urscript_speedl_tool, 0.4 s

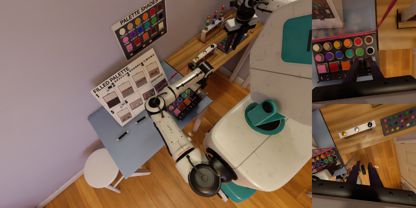R 325 625 609, 0 100 0, 97 0 23, 30. L 133 824 461, -9 99 10, 72 0 69, 36. Base. Camera 857, -12 90 43, 99 13 0

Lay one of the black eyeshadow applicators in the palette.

speedl(in_tool([0.000, 0.000, 0.000, 0.00, 0.00, 0.00]), a=5) # right
rq_move(196) # right
speedl(in_tool([0.030, -0.085, -0.071, -0.04, 0.00, 0.25]), a=5) # left
rq_move(195) # left
set_base([0.000, 0.000, 0.000])
